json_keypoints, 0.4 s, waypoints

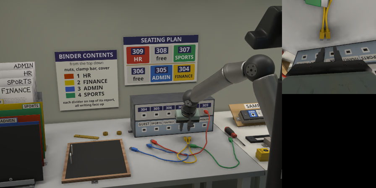R 591 210 52, 51 -5 -86, 10 100 0, 28. Camera -736 636 625, 95 -15 -27, -16 -99 -1
{"arm": {"points": [530.3, 215.9, 154.6, 589.1, 186.1, 51.5, 593.9, 233.6, 51.5]}}

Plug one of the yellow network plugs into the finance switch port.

{"arm": {"points": [537.5, 221.1, 125.2, 596.3, 191.2, 22.1, 601.1, 238.8, 22.1]}}
